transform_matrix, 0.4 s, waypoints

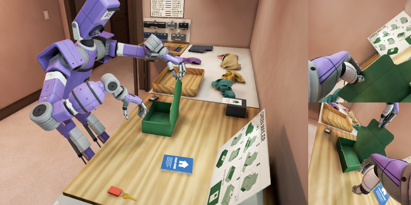R 443 -198 154, 0 0 -100, 66 75 0, 48, tips 15 16 125, 21 79 126, 4 79 125, -12 80 121. L 609 22 290, 26 1 -97, -97 5 -26, 1, tips 15 -37 125, 21 -54 126, 4 -52 126, -13 -51 122. Base. Camera 843 -1032 701, -29 84 -46, 94 33 -1
right matrix: -0.748 0.663 0.002 0.443 0.663 0.748 -0.004 -0.198 -0.005 -0.002 -1.000 0.154; gripper: 0.048; thumb: 0.015 0.016 0.125; index: 0.021 0.079 0.126; middle: 0.004 0.079 0.125; ring: -0.012 0.080 0.121
left matrix: -0.049 -0.965 0.257 0.609 -0.998 0.054 0.013 0.022 -0.026 -0.256 -0.966 0.290; gripper: 0.001; thumb: 0.015 -0.037 0.125; index: 0.021 -0.054 0.126; middle: 0.004 -0.052 0.126; ring: -0.013 -0.051 0.122
base: 0.000 0.000 0.000

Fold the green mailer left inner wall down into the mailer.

right matrix: -0.748 0.663 0.002 0.443 0.663 0.748 -0.004 -0.198 -0.004 -0.002 -1.000 0.154; gripper: 0.050; thumb: 0.015 0.014 0.125
left matrix: -0.046 -0.941 0.336 0.602 -0.998 0.057 0.022 0.021 -0.040 -0.334 -0.942 0.288; gripper: 0.000; thumb: 0.018 -0.066 0.111; index: 0.020 -0.038 0.118; middle: 0.005 -0.045 0.122; ring: -0.012 -0.046 0.120
